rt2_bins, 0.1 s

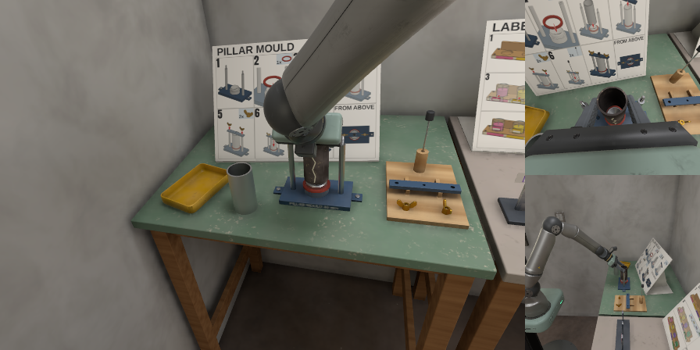R 567 312 140, 76 1 -65, 1 -100 0, 51. Camera 8 213 460, 77 30 -57, 29 -95 -11

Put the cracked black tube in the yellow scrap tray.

0 128 129 143 128 128 129 159
